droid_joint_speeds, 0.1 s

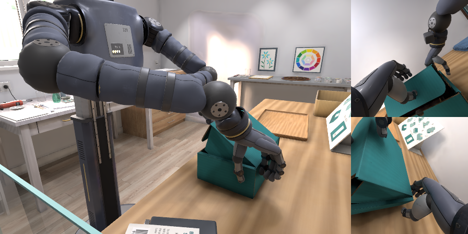R joints 68 31 -83 67 90 -42 -24, 652 -115 914, 2 4 -100, 61 79 4, 46, tips 15 16 124, 20 78 125, 4 78 125, -12 78 122, -27 79 109. L joints 51 19 -90 112 -29 -90 88, 530 -18 1006, 68 -2 -73, -73 3 -68, 42, tips 15 -18 124, 21 -75 126, 4 -75 125, -13 -76 122, -28 -78 109. Torso joints 777. Base. Camera 755 -584 1195, -54 79 -29, 83 56 -2

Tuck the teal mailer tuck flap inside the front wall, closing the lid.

[-0.01, 0.00, 0.00, -0.01, 0.00, 0.01, -0.01, 0.52, 0.000, 0.000, 0.000, 0.000, 0.000, 0.000, 0.000, 0.000, 0.000, 0.000, 0.000, 0.000, 0.000, 0.000, 0.000, -0.12, 0.01, -0.36, -0.30, -0.90, 0.05, 0.47, 0.58, 0.000, 0.000, 0.000, 0.000, 0.000, 0.000, 0.000, 0.000, 0.000, 0.000, 0.000, 0.000, 0.000, 0.000, 0.000, 0.005, 0.000, 0.000, 0.00]
